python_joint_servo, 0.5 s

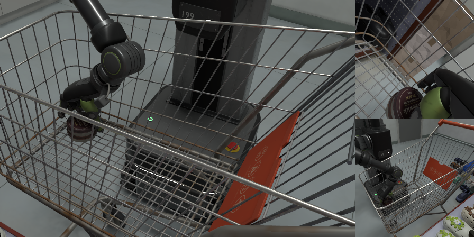R joints 116 35 43 117 85 89 -17, 398 -168 471, -1 0 -100, 3 -100 0, 59, tips 16 -1 114, 17 99 109, 7 50 66, -12 46 59, -26 44 54. Torso joints 385. Camera 917 255 1017, -73 -26 -63, -39 92 8
arm.servo_j([2.027, 0.609, 0.754, 2.042, 1.484, 1.553, -0.298])
arm.gripper.move(0.059)
arm.move_thumb(0.016, -0.001, 0.114)
arm.move_index(0.017, 0.099, 0.109)
arm.move_middle(0.007, 0.050, 0.066)
arm.move_ring(-0.012, 0.046, 0.059)
arm.move_little(-0.026, 0.044, 0.054)
torso.move(0.385)

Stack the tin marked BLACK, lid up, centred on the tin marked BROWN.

arm.servo_j([2.100, 0.640, 0.779, 2.073, 1.532, 1.601, -0.334])
arm.move_thumb(0.016, 0.000, 0.114)
arm.move_middle(0.007, 0.050, 0.070)
arm.move_ring(-0.012, 0.047, 0.063)
arm.move_little(-0.026, 0.044, 0.058)
